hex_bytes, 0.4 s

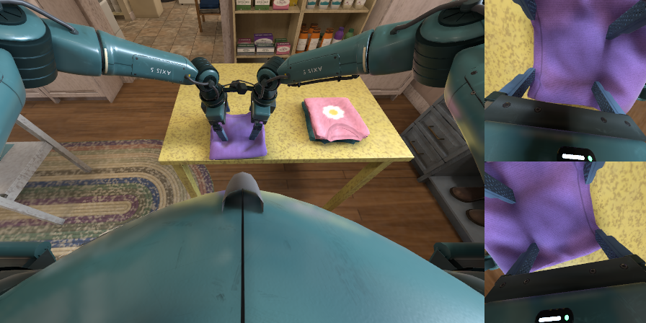R 36 446 467, -18 96 21, 2 -21 98, 110. L -59 446 462, 17 96 20, -3 21 -98, 110. Base. Head 0 56. Camera 1281, 0 83 56, 100 0 0

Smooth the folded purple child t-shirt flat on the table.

8037E37E87B78027F20008008157E78487F4817000800800800800800
